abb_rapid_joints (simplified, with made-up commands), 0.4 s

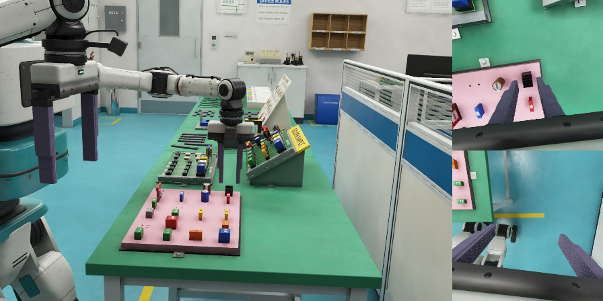R joints 111 66 -82 117 -69 110 -126, 360 -301 1061, 0 0 -100, 0 -100 0, 128. L joints 77 50 -77 86 82 -93 -47, 518 314 869, 0 0 -100, 99 15 0, 38. Torso joints 333. Base. Camera 753 -1013 1280, -18 96 -24, 98 19 3
T_ROB_R: MoveAbsJ [110.9,66.4,-82.1,116.5,-69.4,109.9,-125.6], v10, fine, tool0;
T_ROB_R: g_MoveTo 128.0;
T_ROB_L: MoveAbsJ [77.5,50.3,-76.9,86.0,81.6,-92.6,-46.7], v10, fine, tool0;
T_ROB_L: g_MoveTo 37.6;
Set_torso [332.6];
Set_base [0.0,0.0,0.0];

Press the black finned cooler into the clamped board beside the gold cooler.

T_ROB_L: MoveAbsJ [74.8,50.2,-77.5,85.5,80.1,-89.8,-47.0], v80, fine, tool0;
T_ROB_L: g_MoveTo 30.6;
